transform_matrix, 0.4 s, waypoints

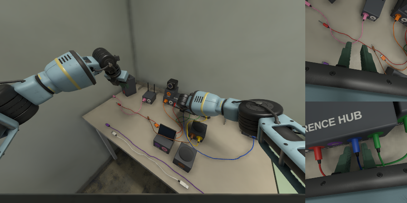R 662 -245 44, 48 -32 -81, -56 -83 0, 24. L 632 165 273, 46 -14 -88, -29 -96 0, 21. Base. Head 0 40. Camera 113 0 591, 76 0 -64, 0 -100 0
right matrix: 0.679 -0.556 0.481 0.662 -0.451 -0.831 -0.324 -0.245 0.580 0.003 -0.815 0.044; gripper: 0.024
left matrix: 0.839 -0.294 0.459 0.632 -0.256 -0.956 -0.144 0.165 0.481 0.003 -0.877 0.273; gripper: 0.021
base: 0.000 0.000 0.000
head: 0.001 0.701

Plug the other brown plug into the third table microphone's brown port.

right matrix: 0.679 -0.556 0.480 0.652 -0.452 -0.831 -0.324 -0.240 0.579 0.003 -0.815 0.060
left matrix: 0.884 -0.137 0.447 0.624 -0.121 -0.991 -0.063 0.128 0.451 0.002 -0.892 0.221; gripper: 0.044
